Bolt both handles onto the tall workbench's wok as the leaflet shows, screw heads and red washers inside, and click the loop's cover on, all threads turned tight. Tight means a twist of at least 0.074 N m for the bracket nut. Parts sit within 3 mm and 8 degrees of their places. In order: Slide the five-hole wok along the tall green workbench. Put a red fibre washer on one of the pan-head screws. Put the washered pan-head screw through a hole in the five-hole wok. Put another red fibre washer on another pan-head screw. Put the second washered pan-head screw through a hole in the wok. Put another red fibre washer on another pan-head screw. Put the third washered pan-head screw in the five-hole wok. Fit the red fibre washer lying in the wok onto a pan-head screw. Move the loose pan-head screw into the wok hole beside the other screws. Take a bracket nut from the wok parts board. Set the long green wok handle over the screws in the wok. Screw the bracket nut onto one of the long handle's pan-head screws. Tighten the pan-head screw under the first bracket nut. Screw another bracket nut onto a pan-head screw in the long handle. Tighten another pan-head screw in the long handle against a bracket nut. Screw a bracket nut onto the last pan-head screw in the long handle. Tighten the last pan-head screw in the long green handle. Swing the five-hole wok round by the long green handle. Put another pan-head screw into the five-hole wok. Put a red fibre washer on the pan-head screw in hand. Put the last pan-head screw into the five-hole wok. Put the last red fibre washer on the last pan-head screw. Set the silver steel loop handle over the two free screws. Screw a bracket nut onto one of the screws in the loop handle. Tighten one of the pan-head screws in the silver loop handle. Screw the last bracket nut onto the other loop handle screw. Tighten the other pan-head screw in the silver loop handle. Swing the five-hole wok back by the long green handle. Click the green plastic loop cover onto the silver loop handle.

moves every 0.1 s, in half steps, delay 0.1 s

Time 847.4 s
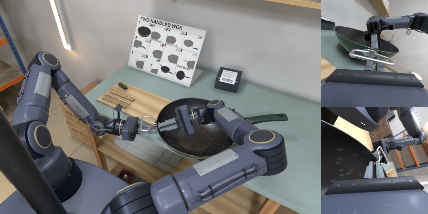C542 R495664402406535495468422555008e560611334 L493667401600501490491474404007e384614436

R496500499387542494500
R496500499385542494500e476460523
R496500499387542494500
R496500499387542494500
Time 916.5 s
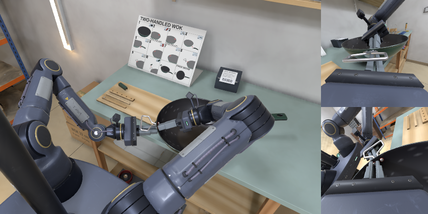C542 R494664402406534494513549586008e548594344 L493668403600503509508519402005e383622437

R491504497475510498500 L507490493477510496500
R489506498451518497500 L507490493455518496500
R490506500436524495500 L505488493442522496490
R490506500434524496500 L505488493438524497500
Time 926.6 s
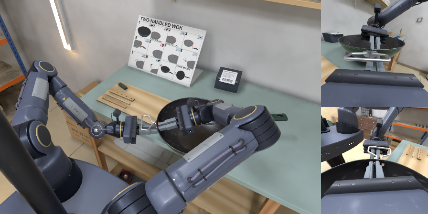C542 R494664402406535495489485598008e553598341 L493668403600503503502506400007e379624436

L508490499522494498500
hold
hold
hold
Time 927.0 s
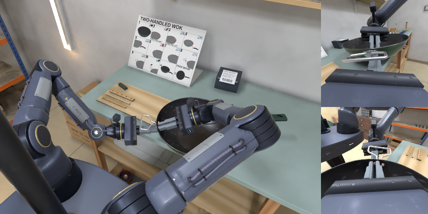C542 R494664402406534495489485598008e553598341 L493668403600503509508521403000e382623436

hold
R500498498500500500500 L500498498500500500500
hold
hold
hold
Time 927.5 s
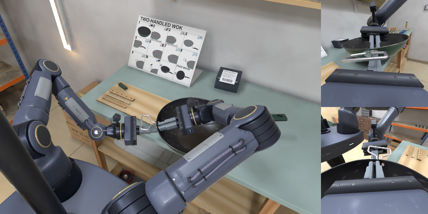C542 R494664402406534495489485598008e553598341 L493668403600503509508521403000e382623436

hold
hold
L500498498500500498511
hold
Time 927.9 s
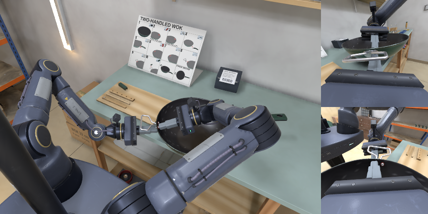C542 R495664402406534495489485598000e553598341 L493668403600503509508521403000e382623436

hold
L500496500502500500500
hold
L502498498
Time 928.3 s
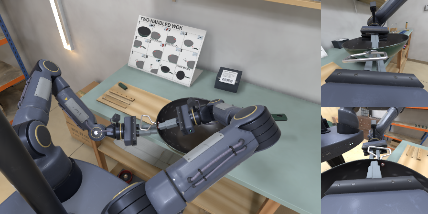C542 R495663402406534495489485598000e553598341 L493668403600503509508521403011e382623436

hold
L501498496489504496500
L501496494476510490500
L501496496466514490500
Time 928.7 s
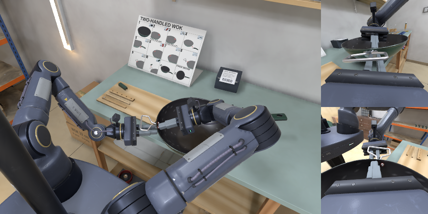C542 R495663402406534495489485598000e553598341 L493668403600501507507516402011e381624436

L501496496464514494500
L501496496463514498500
L501496496463514498500
L500494498463514498500
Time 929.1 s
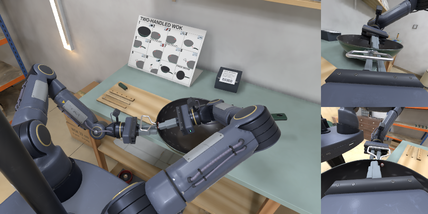C542 R494663402406534495489485598000e553598341 L493668402600498497497491400011e376627435

L499492496464514500500
L499494496474510501500
L502494498
L502494498496502499500
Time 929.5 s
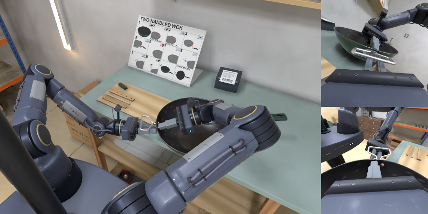C542 R494663402406534495489485598000e553598341 L493667402599496490489470405011e374627435

hold
hold
hold
L501498496
hold
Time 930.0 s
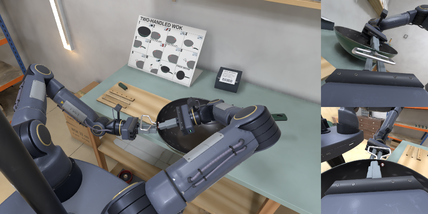C542 R495663402406534495489485598000e553598341 L493667402599496489489469405011e374627435

hold
L504496497
L504496497500500500489
Le496504501
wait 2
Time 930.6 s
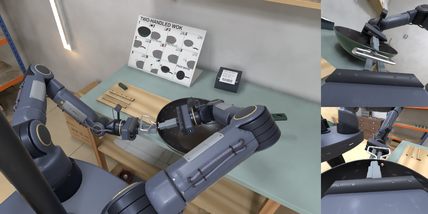C542 R495663402406534495489485598000e553598341 L493667402599496489489469405011e373628434

hold
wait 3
R496500499500500500513
hold
hold
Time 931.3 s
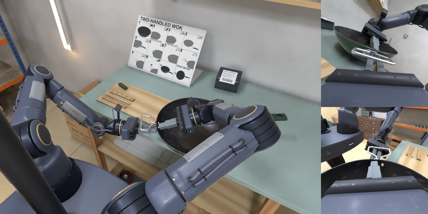C542 R495663402406534495489485598000e553598341 L493667402599496489489469405007e373628434

hold
hold
hold
R499500496
R499500496500500498500
